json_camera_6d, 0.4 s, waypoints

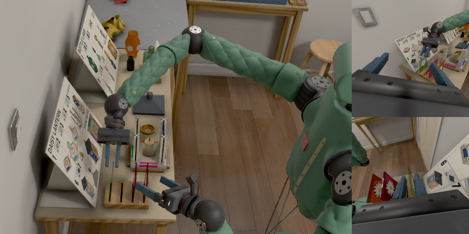R -219 160 1687, -4 96 -29, -99 -7 -9, 22. L -70 198 1461, -78 -36 51, 56 -5 83, 110. Camera 2115, 9 -77 -63
{"right": {"position": [-0.219, 0.160, 1.687], "rotation": [0.108, -0.280, -0.954, -0.993, -0.068, -0.093], "gripper": 0.022}, "left": {"position": [-0.070, 0.198, 1.461], "rotation": [0.272, -0.932, -0.238, 0.561, -0.048, 0.827], "gripper": 0.110}}

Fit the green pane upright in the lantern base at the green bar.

{"right": {"position": [-0.221, 0.188, 1.691], "rotation": [0.112, -0.285, -0.952, -0.993, -0.071, -0.095], "gripper": 0.022}, "left": {"position": [-0.070, 0.198, 1.461], "rotation": [0.272, -0.932, -0.238, 0.561, -0.047, 0.827], "gripper": 0.110}}
